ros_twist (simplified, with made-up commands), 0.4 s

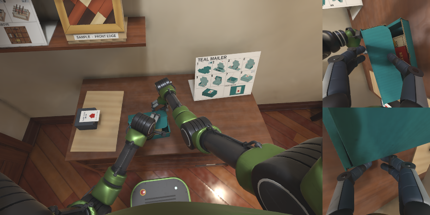R 594 -35 56, -5 47 -88, -3 88 47, 19, tips 0 -19 146, 12 17 147, -12 17 147. L 447 -15 184, 63 -32 -71, -63 32 -70, 50, tips 0 34 145, 12 -33 147, -12 -33 147. Base. Camera 99 -7 956, 49 -6 -87, -11 -99 0

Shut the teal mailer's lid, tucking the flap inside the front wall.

right_twist: {linear: {x: 0.000, y: 0.000, z: 0.000}, angular: {x: 0.00, y: 0.00, z: 0.00}}
right_gripper: {position: 0.018}
right_thumb: {thumb_x: 0.000, thumb_y: 0.000, thumb_z: 0.000}
right_index: {index_x: 0.000, index_y: 0.000, index_z: 0.000}
right_middle: {middle_x: 0.000, middle_y: 0.000, middle_z: 0.000}
left_twist: {linear: {x: 0.008, y: -0.001, z: -0.059}, angular: {x: 0.00, y: 0.00, z: 0.00}}
left_gripper: {position: 0.052}
left_thumb: {thumb_x: 0.000, thumb_y: 0.000, thumb_z: 0.000}
left_index: {index_x: 0.000, index_y: 0.000, index_z: 0.000}
left_middle: {middle_x: 0.000, middle_y: 0.000, middle_z: 0.000}
cmd_vel: {linear: {x: 0.000, y: 0.000}, angular: {z: 0.000}}
